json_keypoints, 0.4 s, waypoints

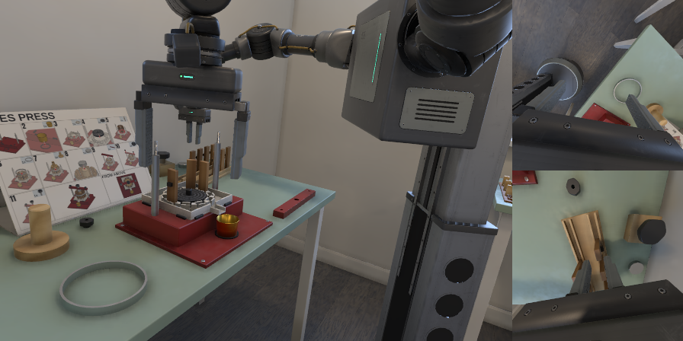R 601 -472 912, 0 1 -100, 95 -31 -1, 25. L 430 371 1056, 0 0 -100, 99 -11 0, 110. Base. Camera 339 797 1174, 1 -96 -27, -100 -4 9
{"right": {"points": [601.5, -472.8, 1031.6, 579.7, -465.0, 911.7, 622.3, -479.1, 911.5]}, "left": {"points": [430.0, 370.6, 1176.5, 494.5, 363.5, 1056.4, 365.3, 378.0, 1056.5]}, "base": [0.0, 0.0, 0.000]}

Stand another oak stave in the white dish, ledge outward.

{"right": {"points": [603.1, -470.1, 1007.2, 581.3, -463.4, 887.3, 623.9, -477.5, 887.1]}, "left": {"points": [429.9, 370.8, 1176.4, 494.4, 363.7, 1056.3, 365.2, 378.2, 1056.5]}}
